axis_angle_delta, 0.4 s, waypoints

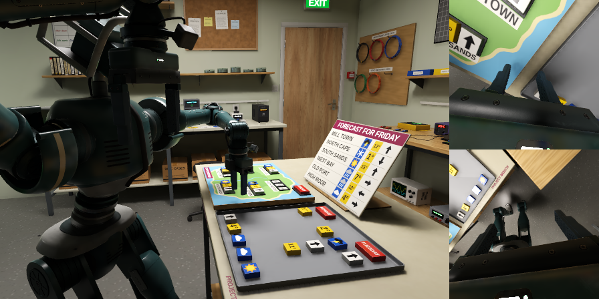R 358 -213 366, 0 0 -100, 0 -100 0, 110. L 300 318 74, 0 1 -100, 81 -59 0, 50. Base. Camera 648 -583 433, -40 89 -22, 92 40 -2

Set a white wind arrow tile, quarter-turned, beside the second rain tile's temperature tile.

right position: 0.0 0.0 0.0
left position: 1.1 -9.6 -1.6; rotation: -0.03 0.01 -1.00 17.8
